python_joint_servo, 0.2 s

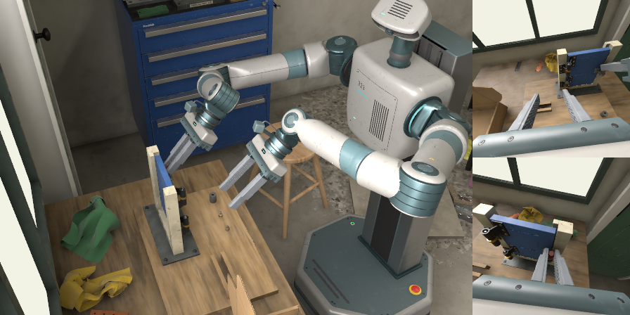R joints 80 25 -61 103 -137 100 63, 762 -118 199, 69 -3 -72, -4 -100 0, 15. L joints 113 35 -99 119 -118 75 82, 685 108 243, 72 -10 -69, -14 -99 0, 61. Torso joints 634. Base. Camera 1151 1019 1274, -35 -66 -66, -88 48 -1
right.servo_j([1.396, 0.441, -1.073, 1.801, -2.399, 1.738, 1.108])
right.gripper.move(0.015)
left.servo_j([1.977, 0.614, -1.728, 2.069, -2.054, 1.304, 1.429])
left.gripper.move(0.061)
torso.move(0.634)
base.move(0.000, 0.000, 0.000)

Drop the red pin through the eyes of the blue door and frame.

right.servo_j([1.387, 0.442, -1.078, 1.804, -2.407, 1.733, 1.113])
right.gripper.move(0.000)
